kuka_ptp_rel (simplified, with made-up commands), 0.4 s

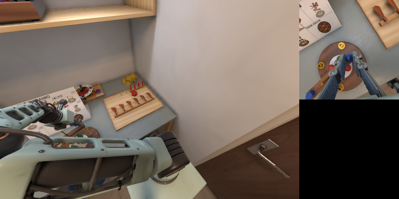R joints -80 46 -52 101 30 37 35, 490 316 219, 33 -9 -94, -27 -96 0, 19. Torso joints 434. Base. Camera -13 93 789, 57 -35 -74, -53 -85 0

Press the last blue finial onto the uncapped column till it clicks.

PTP_REL {A1 -0.02, A2 0.03, A3 0.03, A4 -0.08, A5 -0.05, A6 0.04, A7 0.12}
GRIP(9.0)
